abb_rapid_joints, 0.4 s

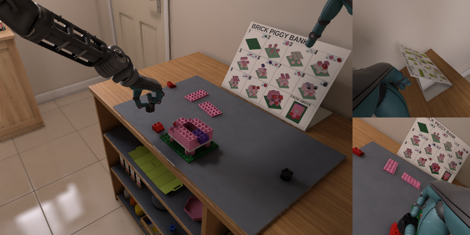R joints 3 72 -100 121 -56 -18 61, 1 -193 108, 0 4 -100, 19 98 4, 8, tips 18 31 106, 18 63 108, 6 44 66, -10 41 59. L joints 66 21 -81 115 32 -98 85, 459 -29 406, 0 0 -100, -100 0 0, 96, tips 15 12 123, 21 -106 124, 4 -106 125, -13 -107 122. Torso joints 604. Base. Camera 680 -590 614, -66 49 -58, 60 80 -1
T_ROB_R: MoveAbsJ [2.7,72.3,-100.4,121.4,-55.9,-17.5,61.4], vmax, fine, tool0;
T_ROB_R: g_MoveTo 7.6;
T_ROB_R: Set_thumb [17.8,30.9,106.3];
T_ROB_R: Set_index [18.3,62.6,108.3];
T_ROB_R: Set_middle [6.3,44.4,66.3];
T_ROB_R: Set_ring [-9.9,41.5,59.1];
T_ROB_L: MoveAbsJ [66.1,20.8,-80.8,114.9,32.2,-97.9,84.8], vmax, fine, tool0;
T_ROB_L: g_MoveTo 96.0;
T_ROB_L: Set_thumb [15.1,12.0,123.1];
T_ROB_L: Set_index [21.1,-105.7,124.2];
T_ROB_L: Set_middle [4.0,-106.2,125.3];
T_ROB_L: Set_ring [-12.5,-106.9,121.6];
Set_torso [604.3];
Set_base [0.0,0.0,0.0];

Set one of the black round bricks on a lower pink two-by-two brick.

T_ROB_R: MoveAbsJ [32.8,67.4,-118.6,121.4,-17.8,-12.7,32.2], vmax, fine, tool0;
T_ROB_R: g_MoveTo 4.0;
T_ROB_R: Set_thumb [17.8,33.1,105.3];
T_ROB_R: Set_index [18.4,58.9,106.7];
T_ROB_R: Set_middle [6.3,44.4,65.8];
T_ROB_R: Set_ring [-9.9,42.0,58.5];
T_ROB_L: MoveAbsJ [66.0,20.7,-80.8,114.8,32.3,-97.8,84.8], vmax, fine, tool0;
Set_base [-0.1,0.0,0.0];
